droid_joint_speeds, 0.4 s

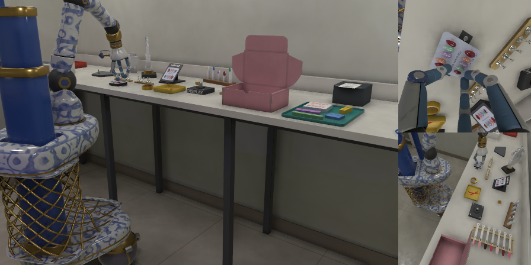R joints 46 12 43 110 -15 51 29, 492 -68 847, 19 -8 -98, 90 -39 20, 19, tips 0 -36 147, 7 4 147, -7 4 147. Torso joints 331. Base. Camera -1297 -922 1153, 92 24 -30, 24 -97 -1

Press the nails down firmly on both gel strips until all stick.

[0.01, 0.01, -0.01, -0.01, 0.00, 0.00, -0.01, 0.87, 0.000, 0.000, 0.000, 0.000, 0.000, 0.000, 0.000, 0.000, 0.000, 0.000, 0.000, 0.000, 0.000]
